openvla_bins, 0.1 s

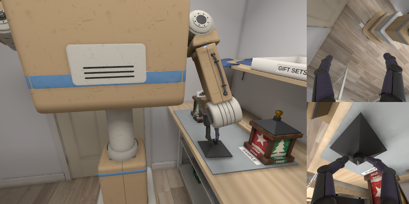R 315 199 794, 26 96 12, 67 -27 69, 45, tips 0 -31 146, 0 31 146. L -492 -139 753, 2 93 35, 78 21 -59, 126, tips 0 75 146, 0 -74 147. Base. Camera 543, -1 -93 -36

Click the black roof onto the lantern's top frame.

128 128 128 128 128 128 86 128 130 128 128 126 128 128 128 128 128 128 128 255 128 128 128 128 128 128 128 128 128
